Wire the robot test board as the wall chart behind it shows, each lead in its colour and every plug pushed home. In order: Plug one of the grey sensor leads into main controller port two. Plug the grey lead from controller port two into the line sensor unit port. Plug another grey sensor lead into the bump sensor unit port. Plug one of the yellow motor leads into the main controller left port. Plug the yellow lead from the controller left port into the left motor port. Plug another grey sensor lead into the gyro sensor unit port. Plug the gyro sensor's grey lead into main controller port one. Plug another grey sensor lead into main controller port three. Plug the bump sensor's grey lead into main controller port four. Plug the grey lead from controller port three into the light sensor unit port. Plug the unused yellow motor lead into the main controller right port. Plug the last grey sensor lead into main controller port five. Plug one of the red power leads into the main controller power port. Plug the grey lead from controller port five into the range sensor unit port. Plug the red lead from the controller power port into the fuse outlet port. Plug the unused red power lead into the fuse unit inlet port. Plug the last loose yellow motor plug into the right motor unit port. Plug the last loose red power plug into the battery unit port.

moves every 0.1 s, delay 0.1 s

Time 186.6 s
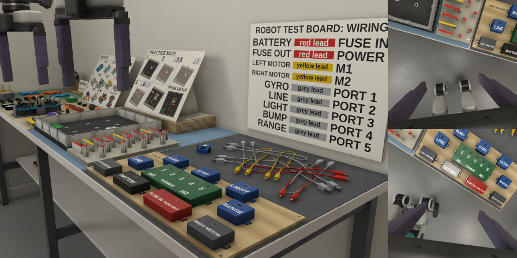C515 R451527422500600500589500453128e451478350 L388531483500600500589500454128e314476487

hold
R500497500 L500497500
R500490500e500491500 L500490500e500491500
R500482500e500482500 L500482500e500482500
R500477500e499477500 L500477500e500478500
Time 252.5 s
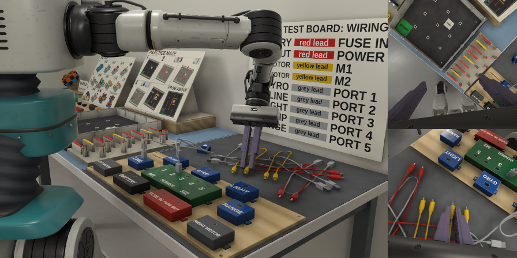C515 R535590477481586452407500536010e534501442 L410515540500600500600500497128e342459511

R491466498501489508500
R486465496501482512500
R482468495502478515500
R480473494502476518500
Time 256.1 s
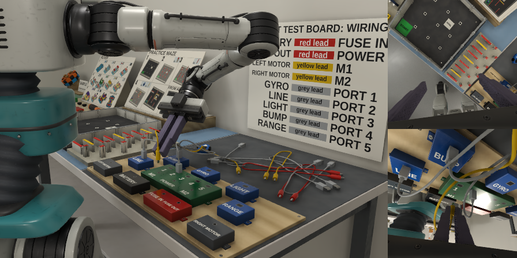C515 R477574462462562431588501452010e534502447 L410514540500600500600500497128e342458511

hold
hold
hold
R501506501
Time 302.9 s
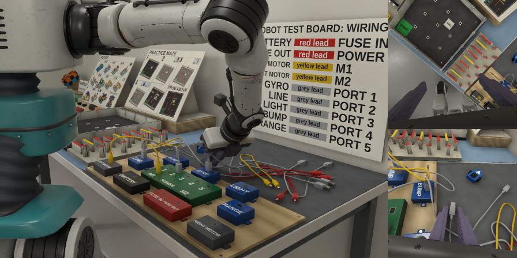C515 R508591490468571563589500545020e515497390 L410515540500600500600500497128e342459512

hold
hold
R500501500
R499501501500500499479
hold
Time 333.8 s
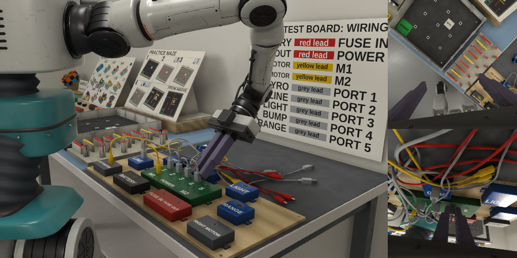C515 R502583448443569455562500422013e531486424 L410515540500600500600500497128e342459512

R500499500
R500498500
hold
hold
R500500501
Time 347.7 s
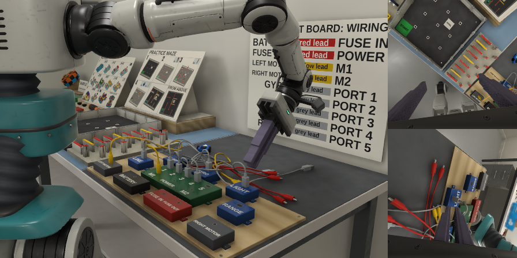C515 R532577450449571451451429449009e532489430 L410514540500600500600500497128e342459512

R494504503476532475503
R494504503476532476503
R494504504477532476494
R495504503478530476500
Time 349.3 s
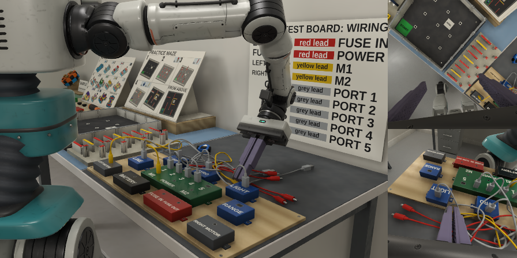C515 R526588454453570447425500566003e534494437 L410514540500600500600500497128e342459512

R501505501
R503504503
R505502505
R507501508
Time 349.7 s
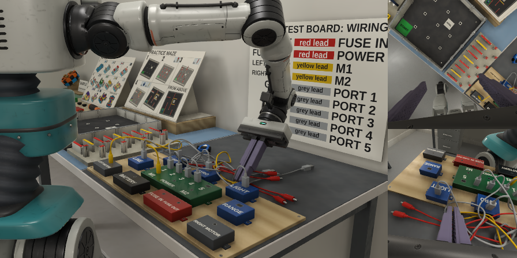C515 R527590455453570446425500566003e534496438 L410515540500600500600500497128e342459512

R507501508
R504497504
R501492500
R499486499
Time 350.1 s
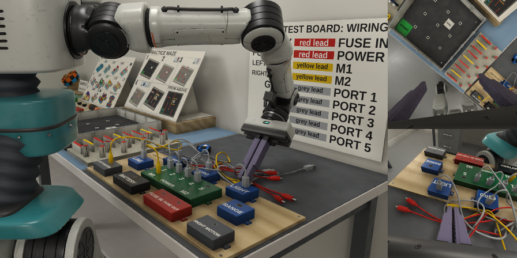C515 R529590457453570447425500566003e534498439 L410515540500600500600500497128e342459512

R499483499
R499489500
R500496500
R500500500500500500500
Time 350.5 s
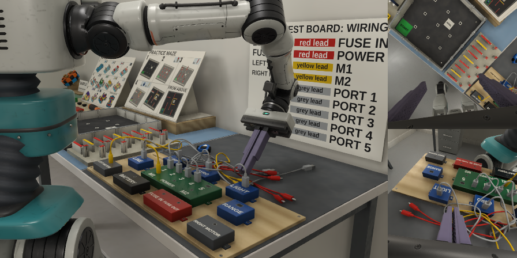C515 R529584457453571447425500566003e534494437 L410514540500600500600500497128e342459512

hold
hold
hold
hold
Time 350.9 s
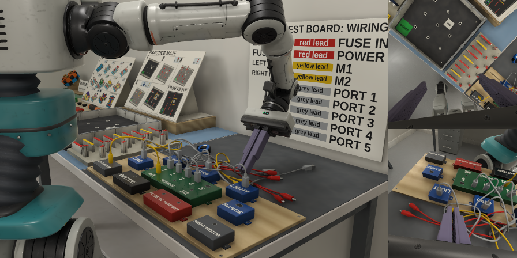C515 R529584457453571447425500566003e534494437 L410514540500600500600500497128e342459512

hold
hold
hold
hold
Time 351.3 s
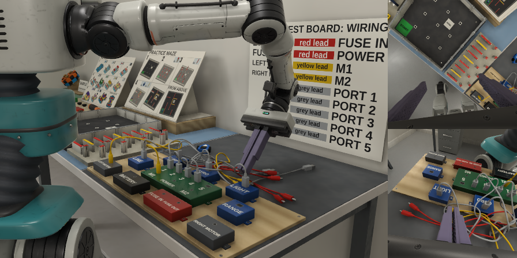C515 R529584457453571447425500566003e534494437 L410514540500600500600500497128e342459512

R500495500502497500505
R499490499505493500506e499492490
R499484499509488500500
R499481498512482500504
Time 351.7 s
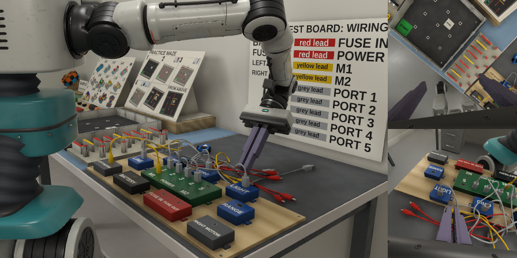C515 R529582457456572447422498562008e533492435 L410514540500600500600500497128e342459512

R499484497514475499500
R498489498515470499503
R498492498514467499500
R498494498512466499503
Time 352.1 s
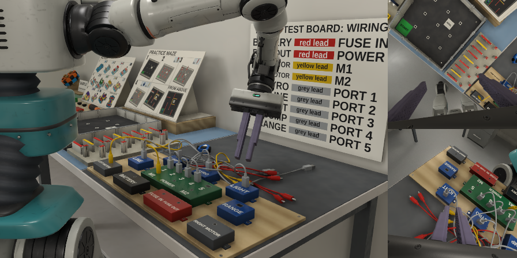C515 R528575456476584451405489528015e530482425 L410515540500600500600500497128e342459512

R498494498510466498500
R498494498508465497500
R498494498505466496500
R498494499503467496500e491491486
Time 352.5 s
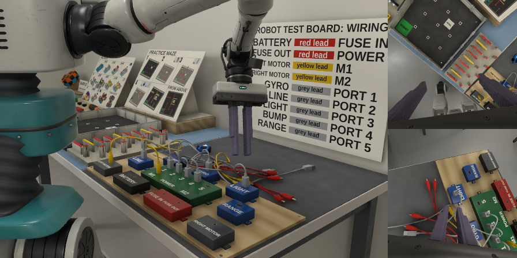C515 R527572455504591460404493473018e525473417 L410515540500600500600500497128e342459512

R499497500502472497500
R499502499501479497503
R499508499500487498500
R499513500500494499500
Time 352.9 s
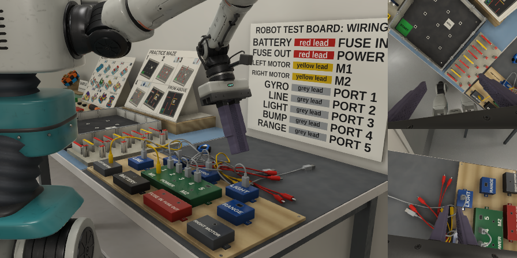C515 R527571455525592469424499435018e522470412 L410514540500600500600500497128e342459512

R500512500
R500508500
R500503500500500500500
hold
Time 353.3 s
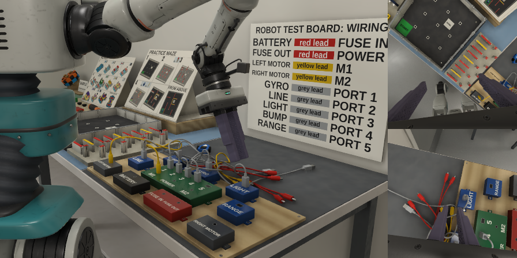C515 R527576455528592471427500431021e523471415 L410514540500600500600500497128e342459512

hold
R504501500499499499495
R509502501
R510506502499499499500
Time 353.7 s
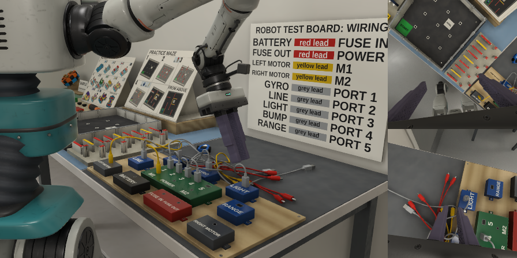C515 R527576455529591471428500430021e524471415 L410514540500600500600500497128e342459512

R508510501498498499500
R504514501
R501516501499499499500
R497516500
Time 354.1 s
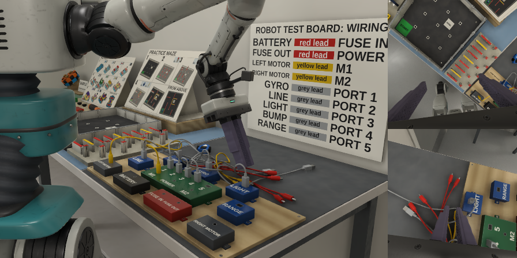C515 R531581455531590469430499429016e526473418 L410514540500600500600500497128e342459512

R494514499
R492510498
R491507497
R493506498
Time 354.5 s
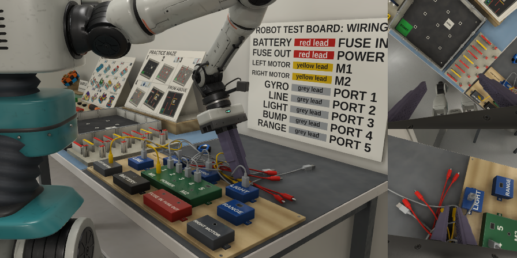C515 R528587454531590469430499429016e528477422 L410514540500600500600500497128e342459512

R496506499
R498507500
R499506500
R500505500
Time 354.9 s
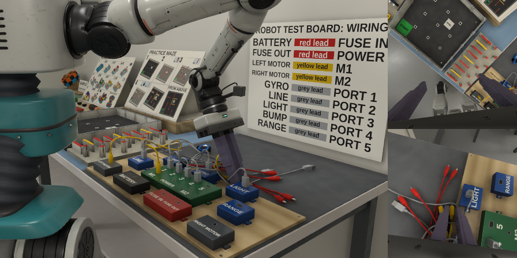C515 R526589454531590469430499429016e529479424 L410514540500600500600500497128e342459512

hold
R500502500
R500501500500500500483
R500501500
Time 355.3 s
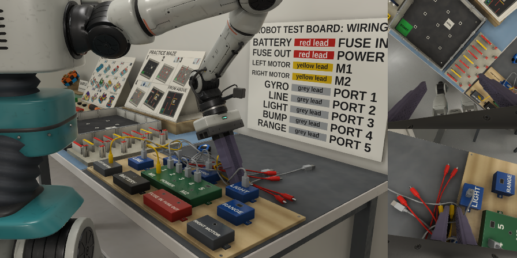C515 R526590454531590469430500429016e529479425 L410514540500600500600500497128e342459512

hold
hold
hold
hold
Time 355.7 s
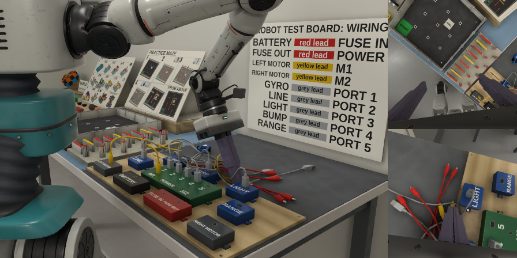C515 R527590454531590469430499429000e529479425 L410515540500600500600500497128e342459512

hold
hold
hold
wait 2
R500496499500500500517
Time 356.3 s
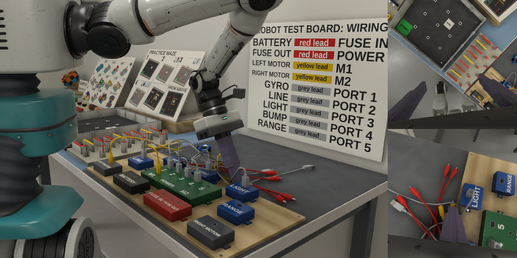C515 R526590454531590469430499429000e529479425 L410514540500600500600500497128e342459512

R501492498500499499500
R504491499499495498500
R507493501498491497500
R508495503497487496500
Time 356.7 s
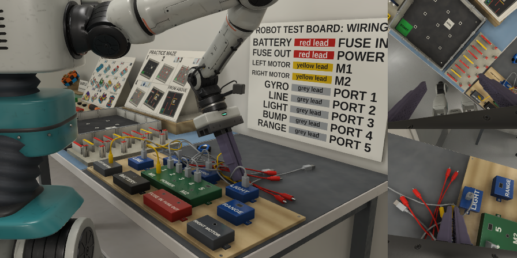C515 R528587454535589470434500425014e529477423 L410514540500600500600500497128e342459512

R507497506497484495500
R505499510497484494500
R503501512497485494500
R501503511497488496500
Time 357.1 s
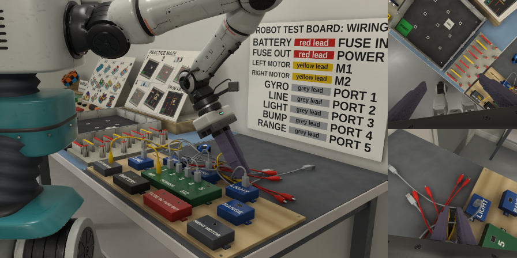C515 R530586457548584475453501412017e530479426 L410514540500600500600500497128e342459512

R499503509498492497500
R499502505
hold
hold
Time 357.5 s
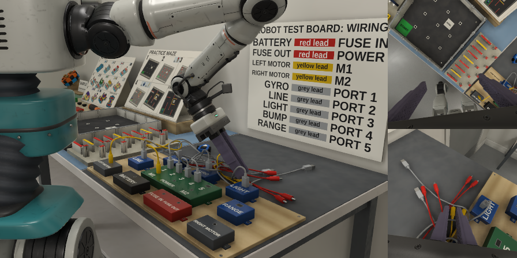C515 R530587460553582478462500407017e532484430 L410514540500600500600500497128e342459512

R501501498498500497497
R503502497497499494500
R503504498498499494500
R502506499499500497500
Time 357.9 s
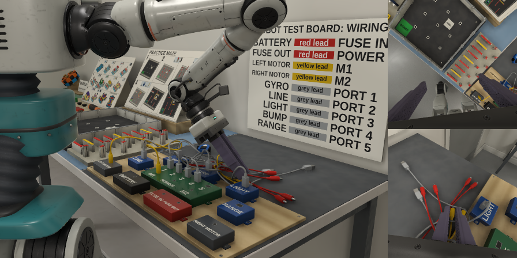C515 R531588459558578477463500407014e532487433 L410515540500600500600500497128e342459512

R500507500
R499507500
R498505501
R498503501
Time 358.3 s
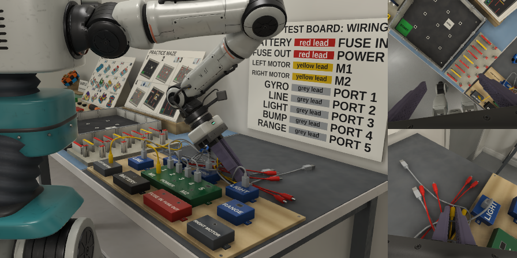C515 R531591459559577476463500407014e533491435 L410514540500600500600500497128e342459512

hold
R499501500
R499501500500500500486
hold
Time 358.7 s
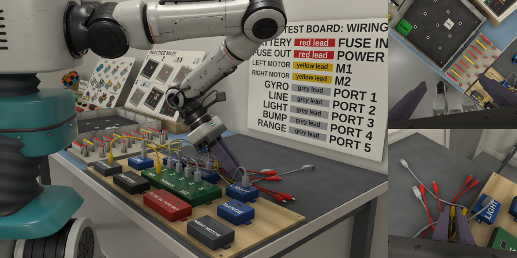C515 R530591459559577476463500407014e533492436 L410514540500600500600500497128e342459512

hold
hold
hold
hold
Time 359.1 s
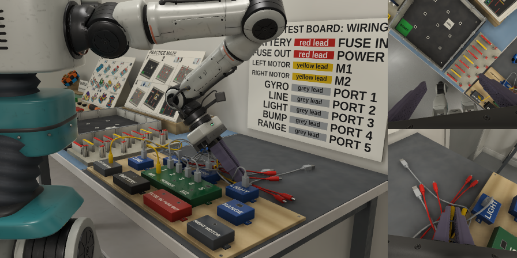C515 R530591459560577476463500407010e533493436 L410514540500600500600500497128e342459512

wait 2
R500496500
R500491500
R500481500499500500500
R500473500497499501500
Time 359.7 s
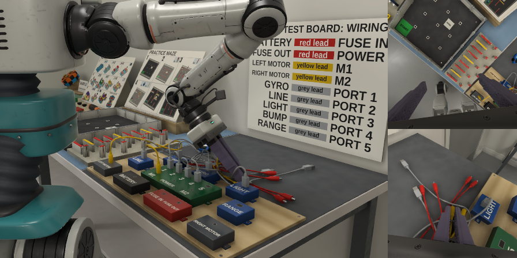C515 R530590459559577476463500407010e533491435 L410515540500600500600500497128e342459512

R499468499493496505500e494480483
R499466498488493509500e493481480
R498466497483490514500
R496468496478487519500
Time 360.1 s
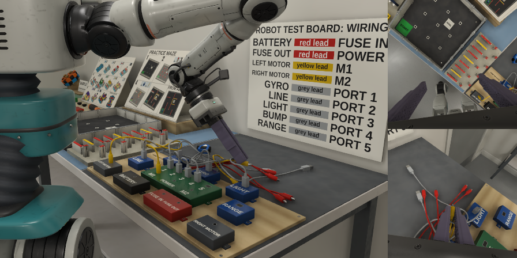C515 R530576459555579472469487406010e531482428 L410514540500600500600500497128e342459512

R492477493476484523500
R488487490477483526500
R483498487478482528500
R479506486480482530500
